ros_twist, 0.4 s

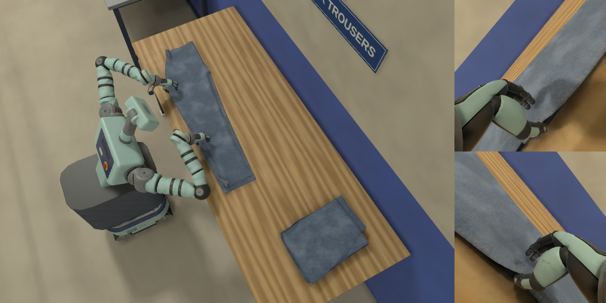R 554 -137 29, 14 0 -99, 99 1 14, 37, tips 13 15 104, 17 64 105, 3 64 105. L 531 269 28, 19 -3 -98, -97 15 -19, 37, tips 13 -14 104, 17 -64 105, 3 -63 105. Base. Camera 332 -1024 1710, 17 41 -90, 90 -43 -3

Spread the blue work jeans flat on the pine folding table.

right_twist: {linear: {x: -0.025, y: 0.001, z: 0.004}, angular: {x: -0.01, y: 0.21, z: 0.00}}
right_gripper: {position: 0.037}
right_thumb: {thumb_x: 0.000, thumb_y: 0.000, thumb_z: 0.000}
right_index: {index_x: 0.000, index_y: 0.000, index_z: 0.000}
right_middle: {middle_x: 0.000, middle_y: 0.000, middle_z: 0.000}
left_twist: {linear: {x: -0.023, y: 0.003, z: 0.004}, angular: {x: 0.02, y: 0.20, z: 0.04}}
left_gripper: {position: 0.037}
left_thumb: {thumb_x: 0.000, thumb_y: 0.000, thumb_z: 0.000}
left_index: {index_x: 0.000, index_y: 0.000, index_z: 0.000}
left_middle: {middle_x: 0.000, middle_y: 0.000, middle_z: 0.000}
cmd_vel: {linear: {x: 0.000, y: 0.000}, angular: {z: 0.000}}
